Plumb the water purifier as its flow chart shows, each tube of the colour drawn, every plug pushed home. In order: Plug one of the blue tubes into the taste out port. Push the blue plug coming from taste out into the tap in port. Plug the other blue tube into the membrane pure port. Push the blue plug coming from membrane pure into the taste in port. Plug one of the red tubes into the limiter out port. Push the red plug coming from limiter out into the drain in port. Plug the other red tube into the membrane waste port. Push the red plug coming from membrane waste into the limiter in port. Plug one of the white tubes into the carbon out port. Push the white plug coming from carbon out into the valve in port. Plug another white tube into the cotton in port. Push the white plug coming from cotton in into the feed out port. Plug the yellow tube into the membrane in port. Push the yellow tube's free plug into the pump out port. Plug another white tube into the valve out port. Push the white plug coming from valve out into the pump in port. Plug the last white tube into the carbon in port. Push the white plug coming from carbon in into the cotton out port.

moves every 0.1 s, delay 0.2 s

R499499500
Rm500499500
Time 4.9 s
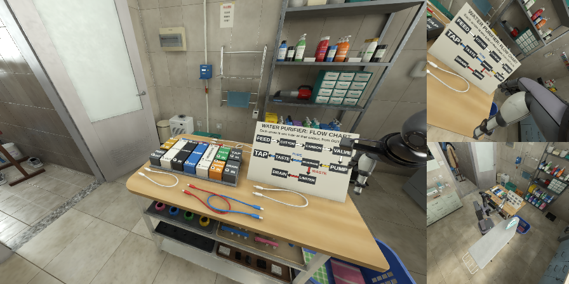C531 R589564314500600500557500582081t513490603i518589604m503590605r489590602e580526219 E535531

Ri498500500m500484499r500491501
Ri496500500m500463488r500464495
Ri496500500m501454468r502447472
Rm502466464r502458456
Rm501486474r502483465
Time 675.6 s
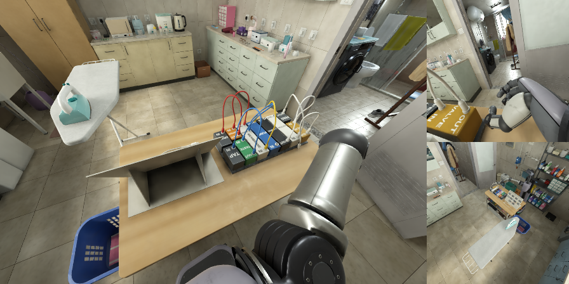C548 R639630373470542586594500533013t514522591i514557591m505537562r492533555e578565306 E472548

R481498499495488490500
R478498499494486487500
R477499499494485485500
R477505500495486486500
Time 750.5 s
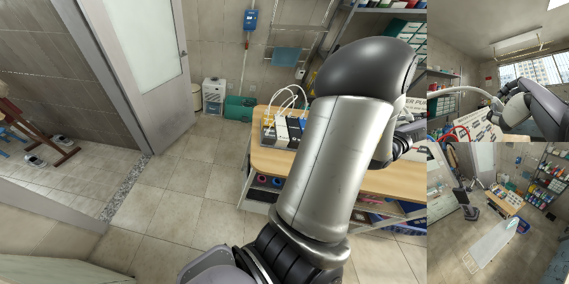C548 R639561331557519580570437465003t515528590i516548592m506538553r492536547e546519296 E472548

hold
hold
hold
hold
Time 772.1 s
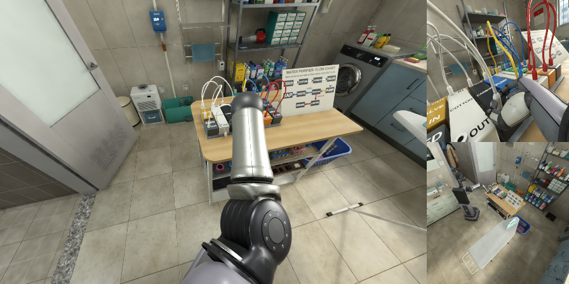C548 R527632414441541570572487568000t519530588i515548591m506538553r492536546e523556334 E445548

R500510497501501497500
R501509496501500497500
R501508496502500497500
R501506495
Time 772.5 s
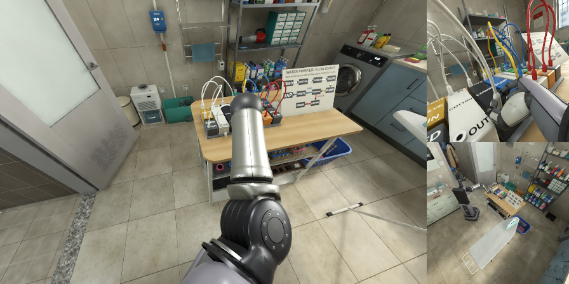C548 R527633414443541571572484567000t519531588i515549592m506538553r492536546e523557334 E445548

hold
hold
hold
R500502497
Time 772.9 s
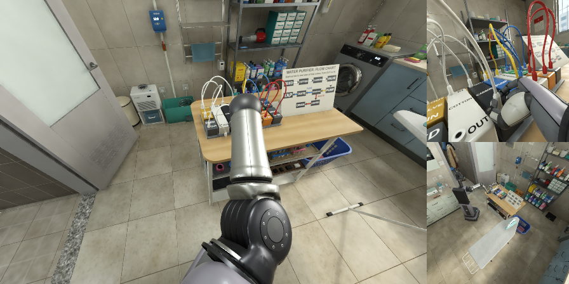C548 R527633414443541572571481567000t520531588i515549592m506538553r492536546e522558334 E445548

R500498499t499516490i504480486
R500497499t499506497i501492496
Rt500499500i499500500
Rt501498500i500502500
Rt501498500i500502500
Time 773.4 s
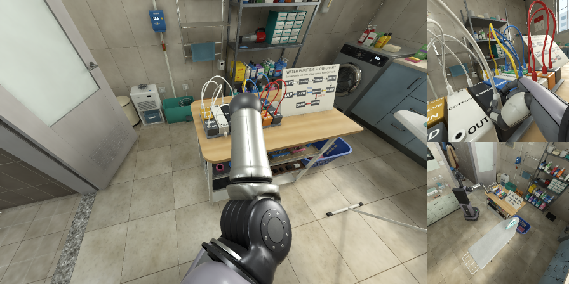C548 R527633413443541571572482567001t519530588i515549592m506538553r492536546e522556333 E445548

R499499499t500497500i500503499
Rt497493502i499506498m500499504r500499504
Rt496495502i499505499m500498506r500498506
Rt496497501i500502500m500499506r500498507
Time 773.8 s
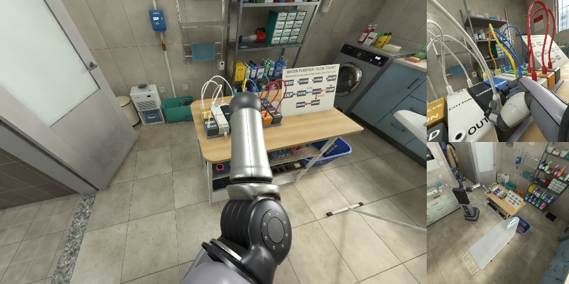C548 R527633413443541571572482567006t520527588i515553593m506538553r492536546e522556333 E445548

Rm500500505
R500499498t498498500i500501500m500500504r500500503
R504496495
R509492489
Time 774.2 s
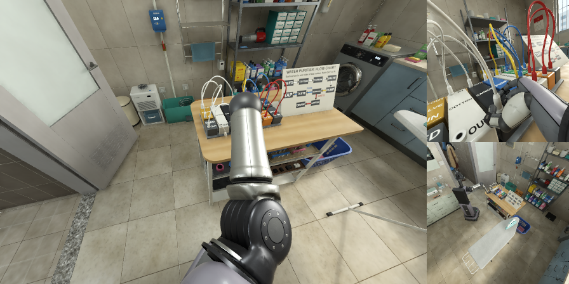C548 R527633413443541571572482567012t515523590i514557592m506537560r492533554e522556333 E445548

R517486481
R522483475
R522483476
R517486481
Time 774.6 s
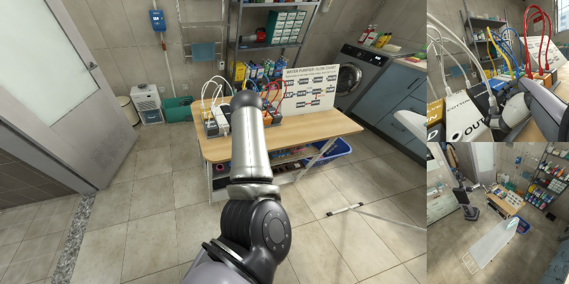C548 R530631410443541571572482567014t514521590i514558592m506536562r492534555e522554332 E445548

R509492489
R504496494
hold
hold
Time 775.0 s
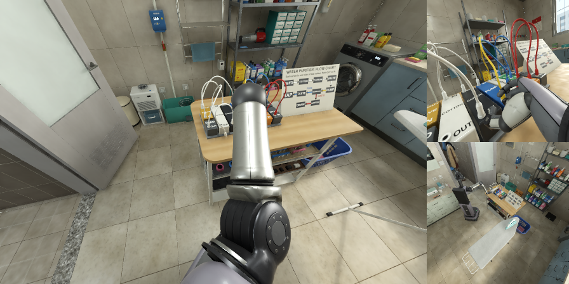C548 R536626403443541571572482567014t514521590i514558592m506536562r492534555e523549331 E445548

hold
R495507495500502499500
R490515489500505499500
R481528481500509498500
R474537476500513497500
